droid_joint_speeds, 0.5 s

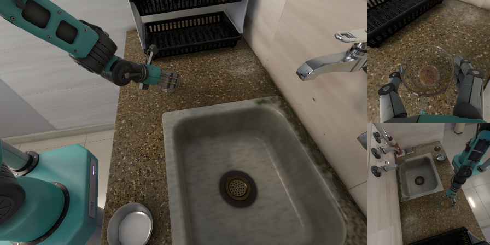R joints -37 31 126 0 -28 90, 466 341 987, 62 48 -62, 61 -79 0, 93, tips 0 -54 122, 19 53 123, 0 53 123, -19 53 123. Camera 414 -219 1416, 11 60 -79, 96 -27 -8

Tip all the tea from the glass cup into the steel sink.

[0.00, 0.03, -0.02, 0.00, -0.01, 0.00, 0.25, 0.000, 0.009, -0.001, 0.000, -0.012, 0.000, 0.000, -0.011, -0.001, 0.000, -0.011, -0.001]
